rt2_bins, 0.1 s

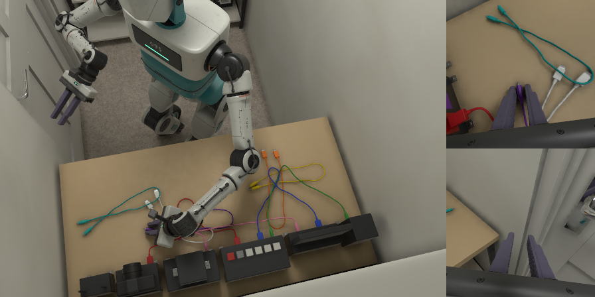R 488 -202 949, 86 -7 -50, -8 -100 0, 28. L 588 294 838, 22 -47 -86, -91 -42 0, 19. Base. Camera 688 590 2255, -33 -18 -93, -59 81 5

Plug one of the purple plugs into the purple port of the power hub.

0 128 128 128 128 128 128 200 128 128 128 128 128 128 255 128 128 128
